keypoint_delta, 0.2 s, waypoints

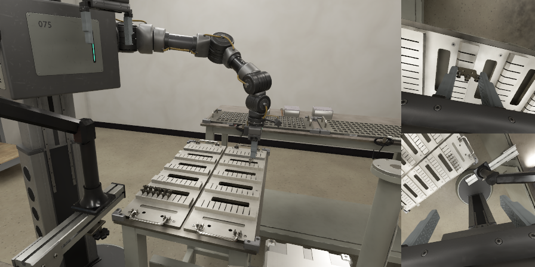R -245 -22 744, 0 100 0, -61 0 -79, 110. L 225 398 985, 0 100 0, -28 0 -96, 39. Base. Camera 479, 1 31 95, 100 -2 0

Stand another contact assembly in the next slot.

R500500500499500500499500500 L462483468511501537488501463 B500500500
